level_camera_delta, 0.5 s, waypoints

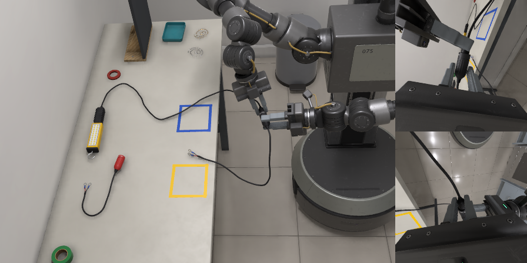R 78 1213 1098, 29 93 -20, 95 -27 16, 16. L 89 1214 1044, -98 16 12, 17 99 2, 29. Camera 1348, -8 76 64, 99 10 0

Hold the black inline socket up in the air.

R500500502500500500484 L500499500500499500471
